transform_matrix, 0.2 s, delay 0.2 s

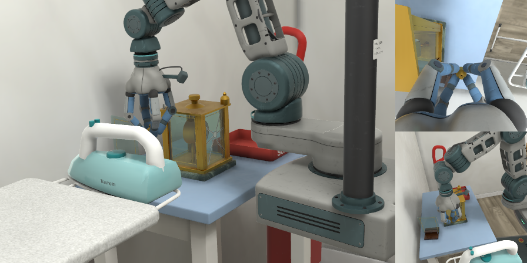R 561 80 142, -1 0 -100, 46 89 -1, 18, tips 0 -18 156, 19 0 157, 0 19 158, -18 0 157. Base. Camera -613 1124 560, 67 -69 -26, -72 -69 -4
matrix: -0.887 0.461 -0.008 0.561 0.462 0.887 -0.004 0.080 0.005 -0.007 -1.000 0.142; gripper: 0.018; thumb: 0.000 -0.018 0.156; index: 0.019 0.000 0.157; middle: 0.000 0.019 0.158; ring: -0.018 0.000 0.157
base: 0.000 0.000 0.000

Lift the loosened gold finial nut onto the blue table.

matrix: -0.804 0.595 -0.009 0.561 0.595 0.804 -0.003 0.081 0.005 -0.008 -1.000 0.052; gripper: 0.004; thumb: 0.000 -0.009 0.152; index: 0.001 0.000 0.147; middle: 0.000 0.000 0.148; ring: -0.002 0.000 0.148
